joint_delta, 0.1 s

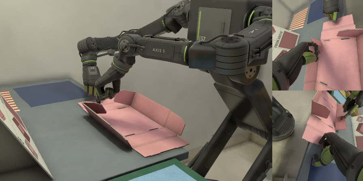R joints 36 54 -39 93 85 -78 -57, 443 -291 3, -3 -15 -99, 19 97 -15, 28, tips 16 17 107, 16 76 108, 6 44 75, -10 40 66, -21 39 59. L joints 78 18 -85 84 73 -63 11, 506 -30 71, -10 14 -99, -55 82 17, 0, tips 33 -78 94, 28 -110 121, 5 -40 64, -10 -37 58, -22 -38 55. Torso joints 372. Base. Camera 981 828 438, -53 -79 -31, -84 54 3

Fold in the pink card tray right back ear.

R499496494497490502502504t500500500i498508504m500500500r500500500l500500499 L507512503539496486527500t500499500i500501501m500500500r500500500l501500500 B500500500
